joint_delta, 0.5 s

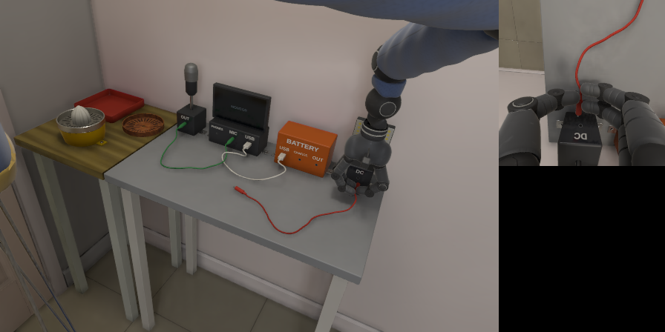R joints 86 37 -116 78 -61 2 24, 857 -335 835, 1 1 -100, -31 95 0, 1, tips 0 -15 159, 15 7 160, -15 10 160. Torso joints 843. Base. Camera 79 -598 1415, 64 52 -57, 67 -74 8

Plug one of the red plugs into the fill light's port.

R499491502490498503500499t500503499i500498500m500498499 B500500500
